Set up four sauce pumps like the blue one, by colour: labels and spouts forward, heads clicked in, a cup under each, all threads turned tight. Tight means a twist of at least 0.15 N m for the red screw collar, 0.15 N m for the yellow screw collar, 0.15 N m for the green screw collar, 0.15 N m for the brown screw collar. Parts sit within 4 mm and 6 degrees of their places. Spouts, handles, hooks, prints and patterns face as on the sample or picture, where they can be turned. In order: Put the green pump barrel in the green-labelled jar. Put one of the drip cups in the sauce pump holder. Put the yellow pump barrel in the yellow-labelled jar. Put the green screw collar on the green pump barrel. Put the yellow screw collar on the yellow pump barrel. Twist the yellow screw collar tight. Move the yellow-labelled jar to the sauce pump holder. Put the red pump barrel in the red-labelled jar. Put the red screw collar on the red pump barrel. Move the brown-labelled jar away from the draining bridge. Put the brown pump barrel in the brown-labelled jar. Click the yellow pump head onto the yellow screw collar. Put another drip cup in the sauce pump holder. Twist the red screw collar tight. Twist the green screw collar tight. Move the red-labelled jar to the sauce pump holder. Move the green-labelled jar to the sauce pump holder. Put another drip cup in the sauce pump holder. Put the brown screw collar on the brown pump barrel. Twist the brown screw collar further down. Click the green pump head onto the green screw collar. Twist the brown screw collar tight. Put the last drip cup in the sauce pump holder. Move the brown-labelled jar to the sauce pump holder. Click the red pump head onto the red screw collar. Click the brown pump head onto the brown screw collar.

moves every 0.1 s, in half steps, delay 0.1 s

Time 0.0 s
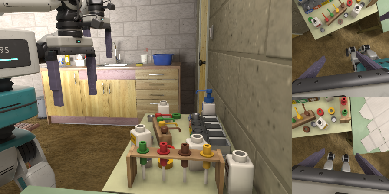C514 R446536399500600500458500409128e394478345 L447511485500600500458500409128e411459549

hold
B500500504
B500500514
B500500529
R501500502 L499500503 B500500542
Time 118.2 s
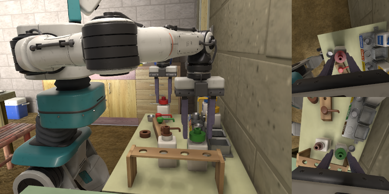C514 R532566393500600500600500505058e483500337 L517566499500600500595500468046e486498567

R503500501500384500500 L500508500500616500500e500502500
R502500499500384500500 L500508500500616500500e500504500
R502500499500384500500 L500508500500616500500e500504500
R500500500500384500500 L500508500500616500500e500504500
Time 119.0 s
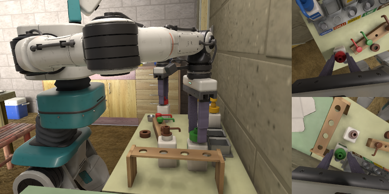C514 R532566393500600500473500596058e483500337 L517567499500600500448500414046e486498567

R500502500500434500500 L500502500500566500500
R500500500500478500500 L500502500500522500500
R500500500 L500502500500504500500
hold
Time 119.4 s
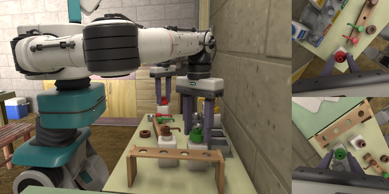C514 R532566393500600500437500578054e483500337 L517567499500600500419500442052e486498567

hold
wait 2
R500504500500550500490 L500500500500452500500
R500506500500600500500e500500500 L500498500500404500500
R500508500500614500500 L500498500500388500500
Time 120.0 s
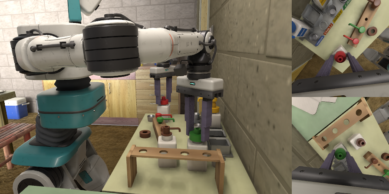C514 R532566393500600500450501587045e483500337 L517567499500600500428500431058e486499567

R500510500500616500500e497498497 L502498499500388500500
R500510500500618500500e500500500 L502500499500388500500e501494497
R500510500500618500500e500502500 L500500500500388500500
R500510500500618500500e500500500 L499500498498388501500
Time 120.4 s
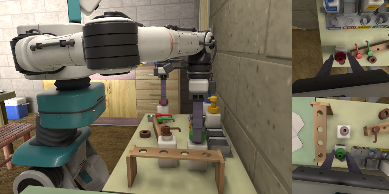C514 R532566393500600500535500594045e483499337 L517567499500600500505500400058e486498567

R500510500500618500500 L502500499498388501500
R500510500500616500500 L502500499500386500500
R499510498500616500500 L500500500501386502500
R499510498500618500500e499498498 L500500500500388500500e498492501
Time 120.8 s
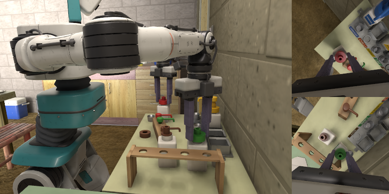C514 R533566394500600500595500532045e483500337 L517566499500600500580500439058e486498567

R499510498500618500500e500498500 L502500499500396500500
R500510500500618500500 L500500500500436500500
R500510500500618500500 L500500500500478500500
R499510498500618500500e500500500
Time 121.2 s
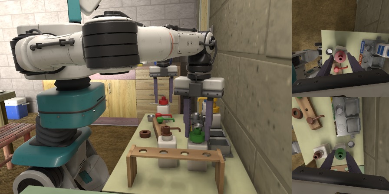C514 R533566393500600500584500446045e483499337 L517566499500600500600500505058e486496567

R499510498498618501500e500496500
R497510499498618501500e500500500
R497510499500616500500
R498510501500616500500e500500500
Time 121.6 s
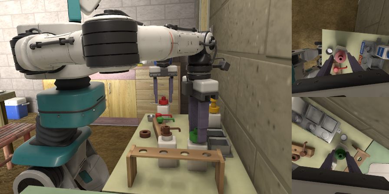C514 R533566393500600500510500401045e483499337 L517566499500600500600500507058e485496567

R500510500499618503500e504494505
R500510500501618502500
R499510498500618500500
R499510498500618500500
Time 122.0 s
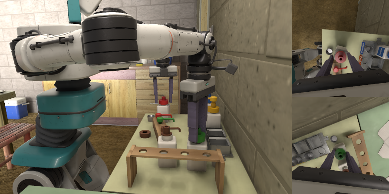C514 R533566393500600500437500422045e483498337 L517567499500600500600500507058e485497567

R500510500501618502500e500496500
R500508500501618502500
R500506500500608500513 L502502499500500500480
R500504500500568500500
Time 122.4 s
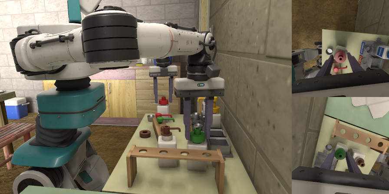C514 R533566393500600500401500511045e483497337 L517566499500600500600500507058e485497567

hold
hold
R500502500
hold
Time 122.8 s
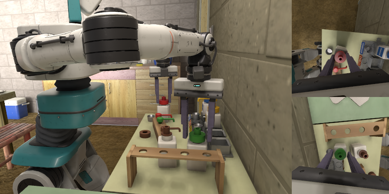C514 R533567393500600500408500540058e483498337 L517567499500600500600500507046e485497567

hold
hold
R500500500500454500500 L500502500500544500500
R500498500500408500500 L500506500500590500500
R500498500500394500500e500498500 L498508501501604502500
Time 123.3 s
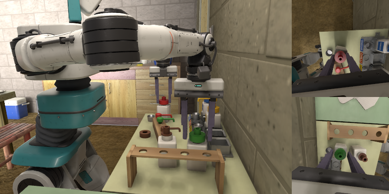C514 R532567393500600500401500516058e483498337 L517567499501600500599499483046e485497567

R501498502500392500500 L498510501501604502500
R501500502500392500500 L498510501500606500500
R500502500500392500500e500502500 L498510501500606500500
R500500500500390500500 L498510501500606500500
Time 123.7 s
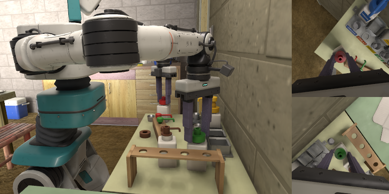C514 R532567394500600500421500439058e483498337 L517567499500600499556499417046e485498567

R502498499500390500500 L498510501500606500500e501500497
R502500499498392501500 L498506501500606500500e501496497
R500502500498392501500 L498500501500598500500
R500500500500392500500 L508476498500560500500
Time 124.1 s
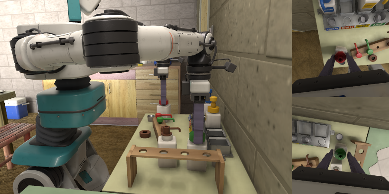C514 R533567394500600500492500400058e483499337 L517567498500600500479500402046e486498567

R500500500500392500500e500502500 L524450490
R500500500500392500500 L554452477502494499500
R500500500500392500500 L583468464502484499500
R500502500500392500500e501496502 L598482457500480500500
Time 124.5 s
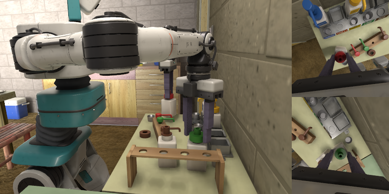C514 R532566394500600500569500427058e483499337 L526558495500600500467500406046e489495563

R500502500500390500500 L602486456499480498500e552490430
R500498500500390500500 L600486457499480498500e548482425
R500498500500400500500 L600484457499478496500
R500502500500438500500 L600488457501478496500
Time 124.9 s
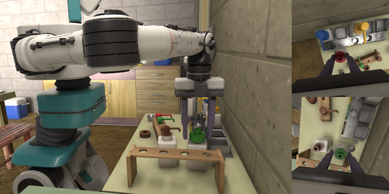C514 R532566394500600500600500501058e483499337 L548555485499600500481500402046e502492547

L598490459501480497500
R500500500500498500500 L578504468499480498500
R500500500500500500480 L552516478499480496500
L526514490
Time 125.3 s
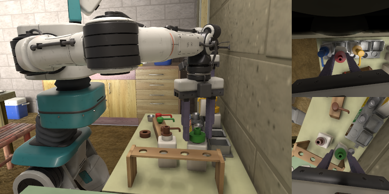C514 R533567394500600500598500519058e483499337 L566555477499600500497500400046e510492528

L508506498499496498500
hold
L501500502
hold
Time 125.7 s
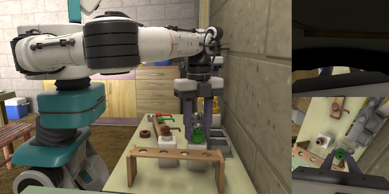C514 R533567394500600500598500519046e483499337 L568556477500600500500500400046e510493525

hold
hold
R500500500500500500490 L499512498500494500500
L501524497500488500500
L502530499500488500500
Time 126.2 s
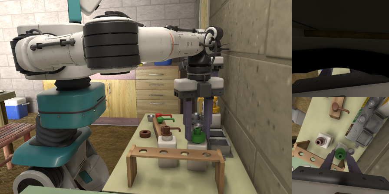C514 R533567394500600500598500519046e483499337 L568556477500600499501499400046e510494525

L500530500500488500500
L500532500
L500530500500502500500
L500516500500526500500
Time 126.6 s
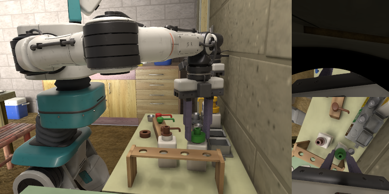C514 R533567394500600500598500519046e483499337 L568563477500600500510500401046e511497525

L500506500500550500500
L500506500500562500500
L502506499500560500500
L500506500502542499500
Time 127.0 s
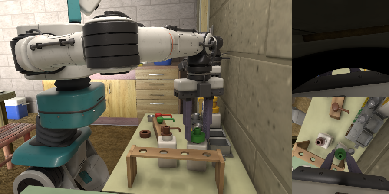C514 R532567394500600500598500519046e483499337 L568565477500600499481499402047e511498525

hold
hold
hold
R500502500500546500500 L500502500498496501500
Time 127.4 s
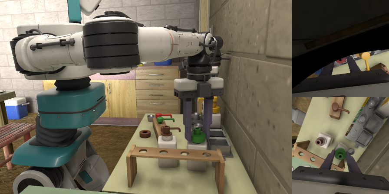C514 R532567394500600500598500519046e483499337 L568565476501600500465500406046e511498525

R500504500500592500500 L500500500498488501512
R500508500500606500500 L498500501501490502500
R500508500500606500500e500502500
R500510500500606500500e500498500 L500500500500500500500
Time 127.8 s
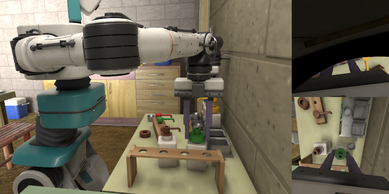C514 R532567394500600500594500466046e483500337 L568565477500600500470500405046e511498525

R500510500500608500500e500500500
R500510500500608500500
R500508500500608500500
R500506500500608500500e500500500 L502500499
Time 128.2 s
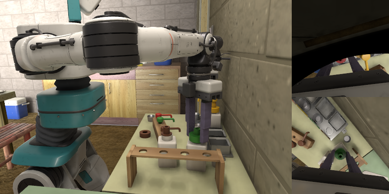C514 R532567394500600500548500412046e483499337 L568565477500600500470500405058e511498525

R500500500500600500500 L502496499
R503474503500562500500 L500474500
R509446514 L496448501
R525440540500496500500e529464541 L483432514
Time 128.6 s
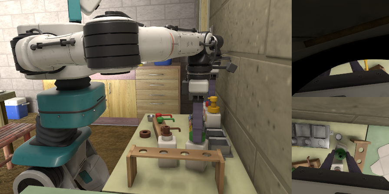C514 R533566394500600500475500403046e483499337 L568565477500600500470500405058e511497525

R543454566500486500500 L468428526
R554470582500484500500 L455448537
R558486587499484498500 L448472541
R559494589499484498500 L447490544e472490565
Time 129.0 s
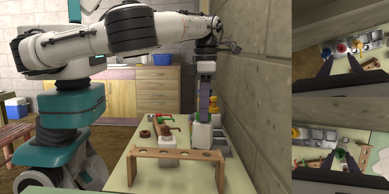C514 R541554407499600500480500402046e492493351 L562549482501600500470500405058e508490533

R559494589499484498500 L445496544
R561494588501484497500 L445498544
R559496584501484497500 L448500541
R545508566501484497500 L458500532
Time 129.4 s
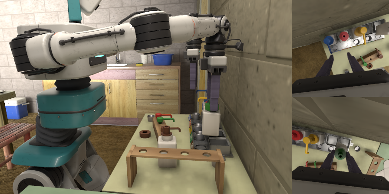C514 R554553426499600500492500400046e501492375 L550547491501600500470500405058e501489548

R530522543499486498500 L471498521
R517518520499492498500 L486498510
L495500504
hold
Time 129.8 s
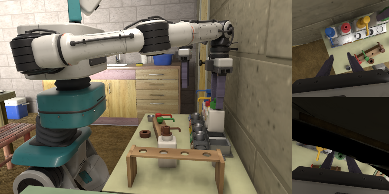C514 R561555437499600499501499400046e502494392 L543547497501600500470500405058e496490555

hold
hold
R500512500500496500500
R500524500500492500500
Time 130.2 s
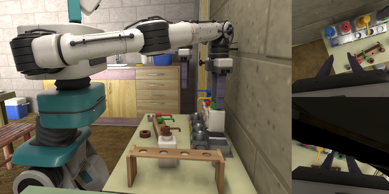C514 R561555437500600500501500400046e502494392 L543547497500600500470500405058e496490555

R500532500500492500500
R501532502500494500500
R501530502
R500528500500502500500e499506496
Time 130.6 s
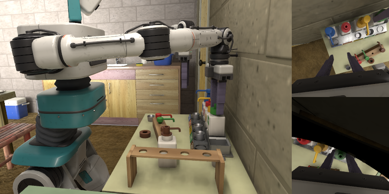C514 R561562437500600500507500400046e502498391 L543547497500600500470500405058e496490555

R500516500500524500500
R500504500500546500500
R500502500500556500500
R500502500500554500500
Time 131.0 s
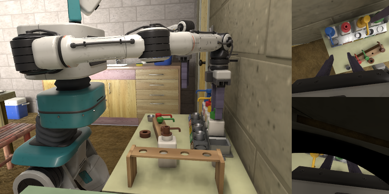C514 R561565437500600500490500401046e502499391 L543547497500600500470500405058e496490555

R500502500500536500500
R502502499500516500500
hold
hold
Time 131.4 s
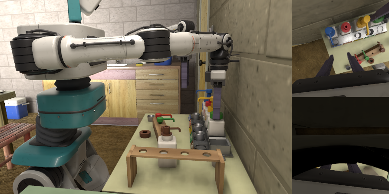C514 R561565437500600500467500406046e502499391 L543547497500600500470500405058e496490555

R500502500500498500500 L496504495500468500484
R500502500500490500512 L491508490500434500500
R500502500500490500500 L482514483501424502500
L476518476501424502500e503496495
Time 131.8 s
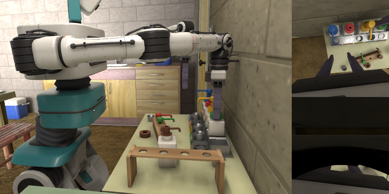C514 R561565437500600500469500405046e502499391 L542548496500600500494500400048e496490555

L475520472500424500500e503494495
R500500500 L475518472500424500500e503496495
L473518475499424503500
L473520475499424503500
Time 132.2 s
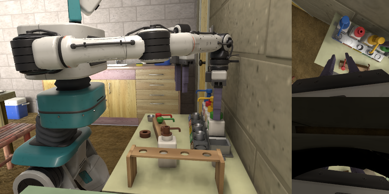C514 R561566437500600500471500404058e502499391 L536552490500600500550501413042e497489553

L472522469501424502500
R500494500 L467524468501424502500
R500472500 L470522470501422502500
R499446496 L473520473503422501500
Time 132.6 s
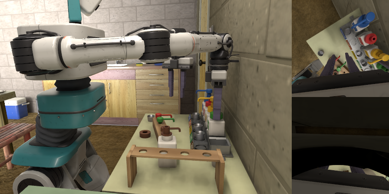C514 R561565437500600500471500404058e502499391 L530557483498600500589502455042e499490551

R495432478e497460476 L473518475502424499500e507496487
R488438455500500500492e495460449 L473518473500424500500e506490486
R482478434 L472520469501424502500
R478526421 L469522468501424502500
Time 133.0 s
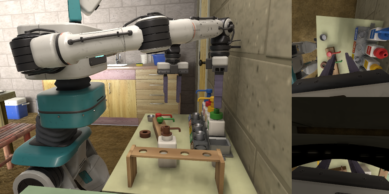C514 R560552432500600500471500404058e501492385 L524561477498600500599502513042e500489548

R477552419 L470524470503424501500
R476560424 L473520473503424501500
R479560425 L475518474501424502500
R479560425e474524430 L473518475503424501500
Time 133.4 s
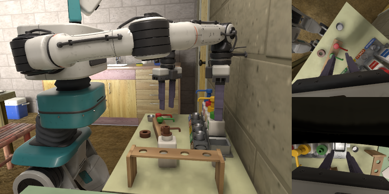C514 R555561415500600500471500404050e499497365 L517566470497600500576502565042e503490543

R479562425e472520435 L473518475503424501500
R480560427 L478516475503424501500
R483554446 L485512484503422501500e507494481
R491546471 L489508491503428501500e503492491
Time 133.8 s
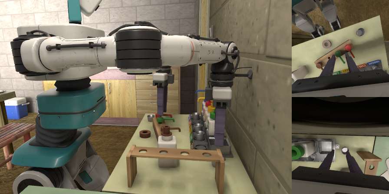C514 R550575398500600500471500404050e493502351 L512570465496600500527501596042e505490539

R496528489 L494504495502456499500e501494497
L497502499500486500500
hold
hold
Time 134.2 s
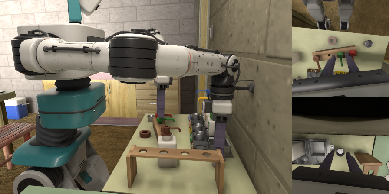C514 R549581394500600500471500404050e491505348 L510571464496600500493500600042e506489537

hold
hold
R500512500
R498524501
R496528499
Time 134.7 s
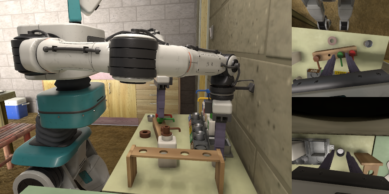C514 R549581394500600500471500404050e491505348 L510571464496600500493500600042e506489537

R497524499
R497516499
hold
hold
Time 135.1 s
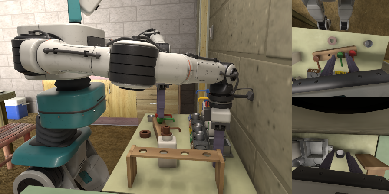C514 R548587394500600500471500404050e491508348 L510571464496600500493500600042e506489537

R502498499500500500480
hold
hold
hold
hold
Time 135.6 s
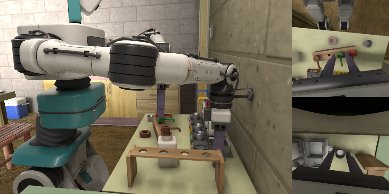C514 R549587394500600500471500404050e491508348 L510571464496600500493500600042e506489537

hold
hold
hold
hold
R500500500500500500493
R500500500500500500504
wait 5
R499496503
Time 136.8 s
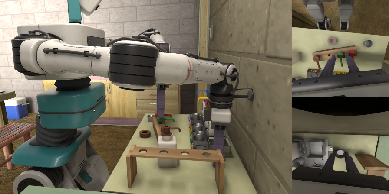C514 R549587394500600500471500404035e491508348 L510571464496600500493500600042e506489537

R497470509
R494444523
R489440552
R484448583
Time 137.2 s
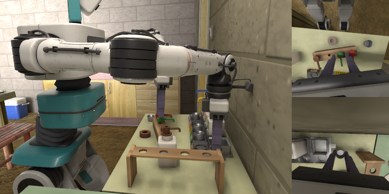C514 R548579398500600500471500404035e491505348 L510571464496600500493500600042e506489537

R478470599e528484550
R479494594e524494549
R486526563e516510537
R492548530
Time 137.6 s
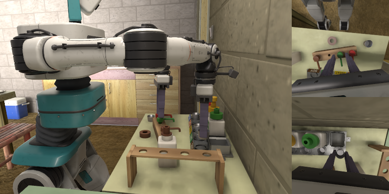C514 R543574418500600499471499404035e496502358 L510571464496600500493500600042e506489537

R499536509
R501512502
hold
hold
L505486524499528498500
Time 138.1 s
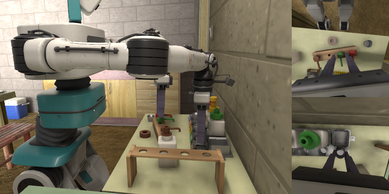C514 R543580420500600500471500404035e497505361 L510571464496600500493500600042e506489537

L509470550499558498500
L510458568497568499500
R500500500 L510452579497568499500
L511450584499568498500
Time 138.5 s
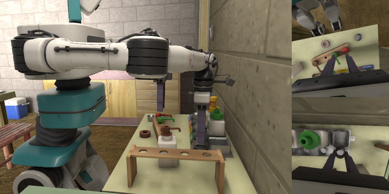C514 R543580420500600500471500404035e497505361 L511567471497600500521501598042e501488547

L512450586499568498500
L511450584499568498500
L511452582499568498500
L510460568501568497500e455500539
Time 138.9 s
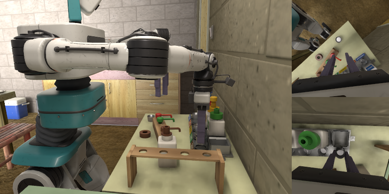C514 R543581420500600500471500404035e497505361 L514554492499600499572501570042e488488563

L510470551502564499500e468494525
L504484528502540499500e485500511
Le495498504
L500500500
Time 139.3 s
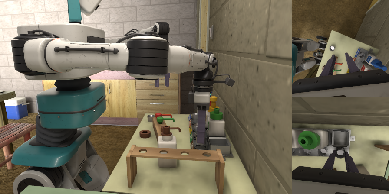C514 R543581420500600500471500404035e497505361 L516547503500600499594500533042e480488570

hold
hold
hold
R500510500
